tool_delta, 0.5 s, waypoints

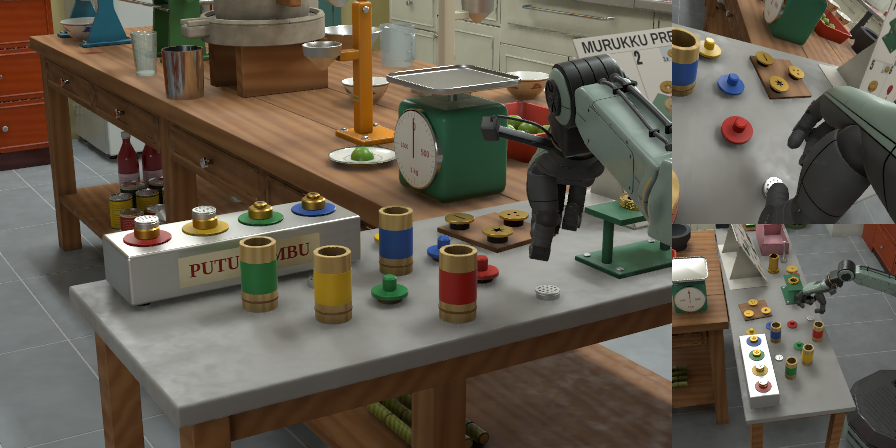R 242 461 1323, -11 99 2, 17 0 98, 29, tips 22 23 128, 22 90 130, 8 52 90, -13 48 80. Camera 520, -1 30 95, 100 2 0

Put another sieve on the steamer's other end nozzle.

R480499528499499504500t500500500i500500500m500500500r500500500
